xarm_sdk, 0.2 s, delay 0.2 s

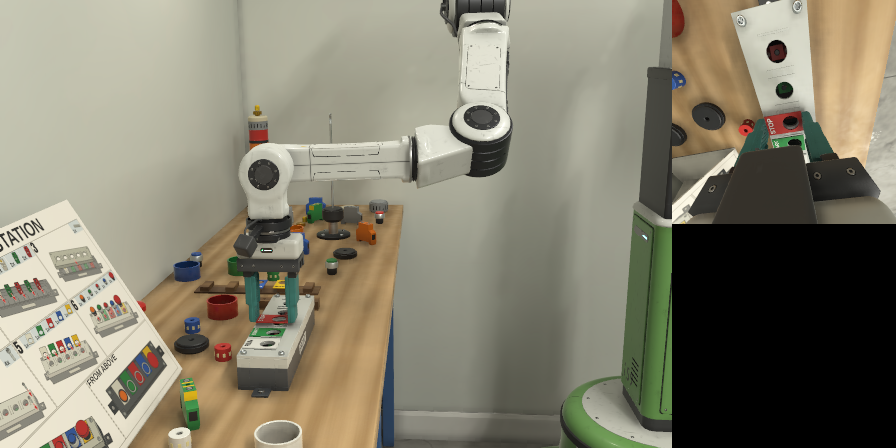R 664 423 69, 0 0 -100, -100 1 0, 50. Base. Camera 435 1451 459, 12 -97 -23, -99 -12 -3
arm.set_servo_cartesian([663.7, 423.5, 68.7, -179.9, 0.0, -90.4])
arm.set_gripper_position(449)
base.move(0.0, 0.0, 0.0)

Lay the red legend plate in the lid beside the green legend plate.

arm.set_servo_cartesian([663.9, 423.3, 64.7, -179.9, 0.0, -89.9])
arm.set_gripper_position(422)
base.move(0.0, 0.1, 0.0)
